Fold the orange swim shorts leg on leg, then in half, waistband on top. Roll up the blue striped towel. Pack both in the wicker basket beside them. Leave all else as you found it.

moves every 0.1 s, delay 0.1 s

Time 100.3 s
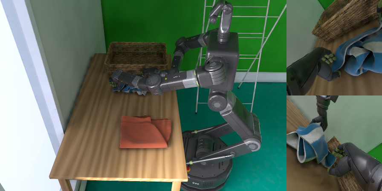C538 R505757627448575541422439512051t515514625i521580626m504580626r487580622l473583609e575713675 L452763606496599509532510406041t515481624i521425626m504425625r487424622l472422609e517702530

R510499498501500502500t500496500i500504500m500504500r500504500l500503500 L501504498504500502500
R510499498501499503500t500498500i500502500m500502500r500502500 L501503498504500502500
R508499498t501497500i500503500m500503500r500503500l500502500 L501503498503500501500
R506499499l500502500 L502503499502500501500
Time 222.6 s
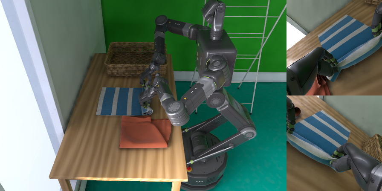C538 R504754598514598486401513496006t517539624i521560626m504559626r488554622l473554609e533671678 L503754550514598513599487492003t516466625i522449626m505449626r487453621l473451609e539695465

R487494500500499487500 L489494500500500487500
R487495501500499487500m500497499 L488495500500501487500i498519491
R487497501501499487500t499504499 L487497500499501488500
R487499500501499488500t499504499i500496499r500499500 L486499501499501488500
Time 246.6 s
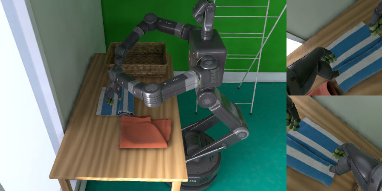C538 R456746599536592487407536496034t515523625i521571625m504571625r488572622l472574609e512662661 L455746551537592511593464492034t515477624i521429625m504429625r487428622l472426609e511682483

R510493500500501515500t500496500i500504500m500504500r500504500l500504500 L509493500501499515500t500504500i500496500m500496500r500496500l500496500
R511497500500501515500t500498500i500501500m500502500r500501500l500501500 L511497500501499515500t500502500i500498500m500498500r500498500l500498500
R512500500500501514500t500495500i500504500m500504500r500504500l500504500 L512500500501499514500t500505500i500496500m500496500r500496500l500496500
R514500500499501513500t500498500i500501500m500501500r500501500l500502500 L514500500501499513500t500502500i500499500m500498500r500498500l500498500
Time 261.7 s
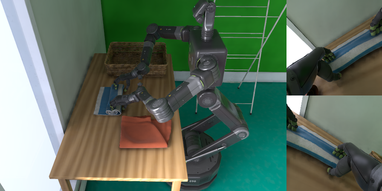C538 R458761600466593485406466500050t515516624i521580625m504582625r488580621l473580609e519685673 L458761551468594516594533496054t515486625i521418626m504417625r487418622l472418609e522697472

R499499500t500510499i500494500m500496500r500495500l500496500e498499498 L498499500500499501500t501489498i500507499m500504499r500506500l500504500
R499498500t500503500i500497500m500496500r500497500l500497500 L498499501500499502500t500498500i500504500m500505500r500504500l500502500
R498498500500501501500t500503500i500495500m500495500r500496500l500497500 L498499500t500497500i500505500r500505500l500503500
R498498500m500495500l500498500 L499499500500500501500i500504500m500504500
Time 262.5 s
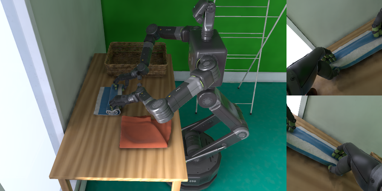C538 R456761600463592486407463501035t515522624i521571625m504573625r488572621l473575609e518685672 L456761551464592516593537497029t516471623i521428624m504426624r487427622l472425609e522699473

R498498501500500501500t501513497i500493498m500496499r500494500l499493500 L498499500501500501500t502482493i500515496m500509498r500506500l500505500
R498499500t502525493i500487497m500493498r500495500 L499499500500500502500i500515496m500508499r500506500l500505500
R498499500499500502500t503531489i500483495m500491497l500495500 L498499500t502487495i500515496m500507499r500505500l500505500
R498499500i499486496m501492498r500496500l500497500 L498499500500499501500t502486494m500508498r500505499l500504500
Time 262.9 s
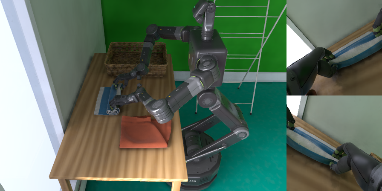C538 R455760600461591486408461501013t516537621i521563624m504567624r488566622l472567610e518686672 L454760551462591516592539497009t516457619i521434624m504432624r487433622l472431609e522700473

R499499501t502520492i499485496m501492498r500495500l500496500 L498499500500499501500t502485494i499515496m500508498l500504500
R499499501500501501500i499485495 L498499500500500502500t502484493i499516495m500508498r500504500
R498499500t502520491i500484495m500492498r500495499l500497500 L498499500500500502500r500504500l500502500
R498499500500500501500t502522490i500483494m500491497r500495499l500497500 L497499500t503483492i499517494m500509497r500504500l500502500
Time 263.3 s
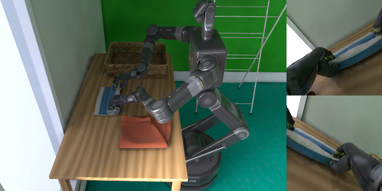C538 R454760601459590485409459501010t516539622i521563625m504564625r488563622l472563610e518686672 L453760552460590516591541497007t516457620i521435625m504434625r487436622l472436609e522700473

R498499500500500501500l500497500 L498499500500499501500
Ri499482494
Rr500496499l500498500
Rt501523490i498482494m500491497 Lr500502499
hold
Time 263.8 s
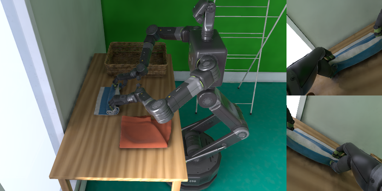C538 R453760600459590485409458501009t517538622i522562625m504563625r487560622l472559610e518687671 L453760552459590516591542498007t516456620i520435625m504435625r487438622l472438609e522701474

Rt502524489i498482493r500496500l500499500
Rt502525489i499481493m501491497l500498500 Li500518494l500501500
hold
R505499501r501496499 L504499499e500497499
R509498501500500499500i499480493m500490496 L509499499501500499500t503482492e501496497
R513498500500500498500 L513498499500501498500m501509497r500503500
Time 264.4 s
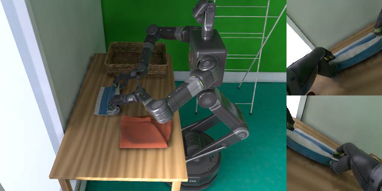C538 R454760601459590485409458501008t517539622i521562626m504562626r487559623l472557610e518687672 L453760551459590516591542498007t516457620i521435625m504435625r487438622l472438609e522700473

R515497500500500498500t502526488r500495498l500499500 L515497499500501498500
R517496500500499497500i498480492m500490496e501494504 L516495499500500497500i499518494
R518496500501499496500 L518495499500500496500m500510497l500501500
R520495500501500495500m501490496 L520495500500501495500t502481491
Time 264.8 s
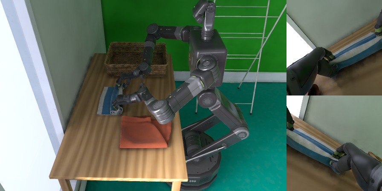C538 R460759600462591485408462500008t517538623i521562626m503561625r487558623l472556610e519685674 L460759551463591516593538497007t516457620i521435625m505435625r487439622l472439609e523699471

R522495500500500493500i500479492m501490496r501496499 L521495500500501494500i499519494r501503499
R523494500500500492500 L522494500499500492500l500501500
R522494500501499490500t502527487l500499500e500486503 L522493500499500490500t503479490m500510496e498487496
R515493500501499489500m501490496r500496499e499483501 L515493500499500489500i500519493r500503499l500501500
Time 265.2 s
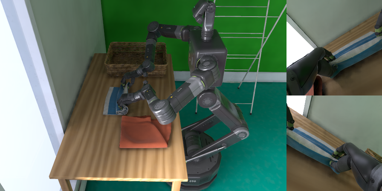C538 R468758600470594485405469500008t517538623i522561626m504561626r487557623l473556609e520683676 L467758551471594516595530496006t516458621i520436626m504436625r488440622l472440609e524697468

R507493500500500489500e498483499 L507493500499500489500
R501493500500500490500 L500493500499501490500l500501500
R498493500501499490500t501528487m500490496 L497493500499501490500t503477489r500502500
R496492500501499489500 L496492500500501490500
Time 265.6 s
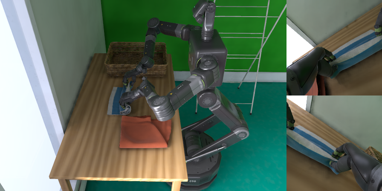C538 R473755601486598486401486499008t518537623i523560626m505560626r487556623l473555609e520676676 L471755551487598515599514495006t516458621i522437626m504437625r487441622l472441609e523691468

R495492500500499489500r501497499 L496492500500501490500m501509496
R495493501500499490500t501528487i497481493l500499500 L495494499499500490500m501510496r500502499l500501500
R495495501500500490500t501527488 L494496500499500490500
R494497501500500490500r500497499 L494497500499501490500i498518493
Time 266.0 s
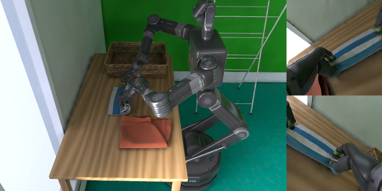C538 R471753601501599486400501498008t517537623i521560626m504560626r487555622l473555610e519669675 L470753550502599514600499495006t516459622i522438625m504438625r487442622l472442609e520686469

R493498500500499491500t501526489i499482493e495488491 L494497500500501491500t503476488
R493497500501499492500t501525490e495487490 L493497500500500492500i499518493
R493497500501500493500t501524490i500483494m501492497 L493497499500500493500
R493498501500500493500t501523491i500484494 L493497499500501494500
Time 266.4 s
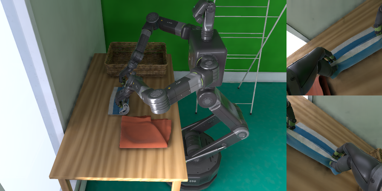C538 R469752601513598487401512497008t517536624i520560626m504559625r487554622l473554609e517665672 L468753551513598514599487494006t516459622i521438625m504438625r487443622l472442609e518683472

R494499501500500494500t501522491r501497499l500499500 L494499500500501494500
R494498501500500495500t500521492i499485495m500493497 L494499501499500494500
R495498500500500496500t500520492i499486495 L495498501500500495500
R497499500500500497500t500520493
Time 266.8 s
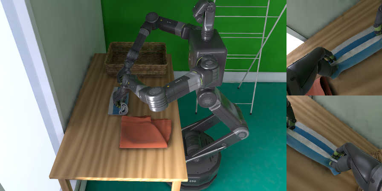C538 R466752601521597487402521497008t518536624i521559626m504559626r487553622l473554610e516663669 L465752551522597513597479493006t516459622i522438625m504438625r487443621l472442609e516682474

Rt500519494i499487496m500494498
Rt499518494i499488496
Rt499517494
Rt499516495i500489496r500497500l500499500
R500499500500500499500t499513496i500490497m500495498 L499499500499500499500
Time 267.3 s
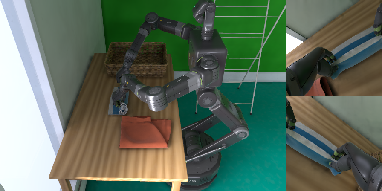C538 R465752601524596487403524497009t517535625i520559626m504559626r488553622l473553609e515663668 L464752551524596513597476493006t516459622i522438625m504438625r487443621l472442609e515682475

R498499500500500498500t499512496i500491497m500496498 L497500500499500497500
R495499500500500496500t499519494i499488496m501494498 L495500500499500496500
R493500500501500495500t501529488i499482493m501491496 L493499499499500495500e494496509
R491500500501500494500t502535484i499479491m501489495e494500488 L491499500498500494500
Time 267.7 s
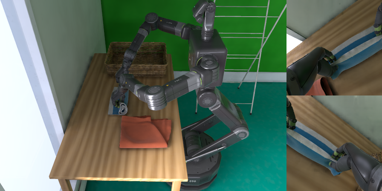C538 R464752601527595487404527497009t517534625i521559626m504559626r487552623l473552609e515664667 L463752551528595512596473493006t516459622i522439625m504438625r487443621l472442609e514682477

R490500500500499493500 L489500500498500493500
R487499500500499493500 L487500500499501493500
R486500500500499492500t500535483l500499500 L486500500499501492500
R484501500500500492500r500498499 L485501501499501492500
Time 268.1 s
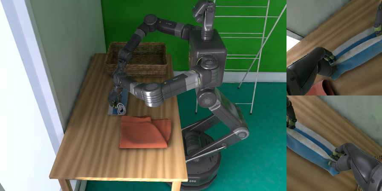C538 R460752601535593488406535496007t520535625i526556626m504557626r487552623l473552609e512665662 L459752551536593510593465494006t516459622i522439625m504439625r487443621l472442609e511681482

R484502500500500492500 L484502501500500493500r500501500
R483502500500499493500r500498499 L483502500500500493500t503475488
R483503500500499494500 L483503500500501493500
R483504500500499494500 L483504501500501494500
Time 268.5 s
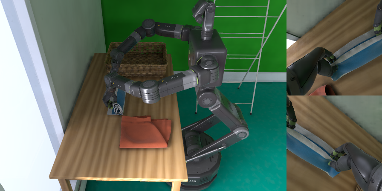C538 R454753601546588488411546496007t520534625i526556626m504557625r487551622l473552609e509671655 L453753551546588509589455493006t516459622i522439625m504439625r487443622l472442609e508683491

R484505500500499495500m500490496 L484505501500501495500i498518494r500501500
R486504500500499496500t500536483 L485504500499500496500
R488504501500500497500 L487504500499500497500l500501500
R492502500500500497500r501498499l500499500 L492503500500500498500t503474487i499518493m500509497r500502500
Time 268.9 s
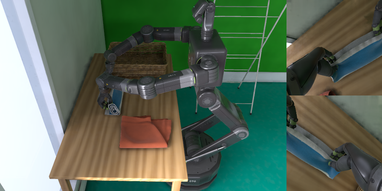C538 R447755601553584489415553495007t520534625i526556626m504556625r487551622l473552609e507678645 L446755551554584509584447492006t516460623i522439625m504439625r487444622l472442609e505686504

R497500500
hold
Rr500498500 L501498500t503473487i498518493
Lm500509496l500501500
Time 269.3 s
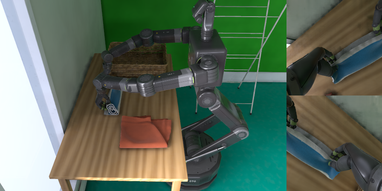C538 R443756601556582488417556494007t520534625i526556626m504556626r488550622l473551610e506681639 L442757551556582509583444492005t516460623i522440626m504440625r487445622l472443609e505687509

hold
hold
R500501500500500501500 L501500500i499519493
R499502500 L500501500
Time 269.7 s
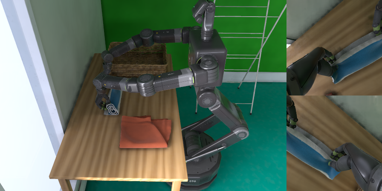C538 R443756601556582489417556495007t520534625i526556626m504556626r487550622l473551609e506681639 L442757551556582509583445492005t516459623i521439626m504440625r487445622l472444609e505687509

R499503500500500502500 L499502500500501501500
R499503500i493482492 L499502500r500501500
R500502501t498529488i494486494m501493496r500501499l499502500 L500501500501500501500t501480491i498515494m500508497l500499500
R500500500500500501500t497514496i497494498m501498499r500505499l499507500 Lt500495498i498506498m500503499r500496500l500495500
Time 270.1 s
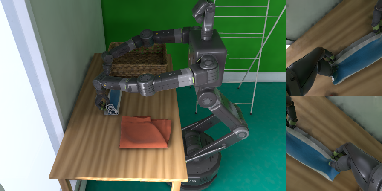C538 R442758601554583489416554495006t518535625i519557626m504556626r487550622l473551609e506682639 L441758551555583508583445491005t516460623i522440626m504440625r487445622l472444609e505688511

Rt498499499i502503499m500505500r500509500l499514501 L501499499500500501500t499506501i499500499m500499500r501494499l500493500
R501498501t497501499i501500499m500501499r500507500l500506500 Lt499507501
R501498501t496496499i501504499m500505499r500508500l500507499 L500499500t499510501i500497499m501496500r500494500l500494500
R501498500t496499499i501500499m500502499r500504500l501502499 Li500498500m500498500r500497500l500497500
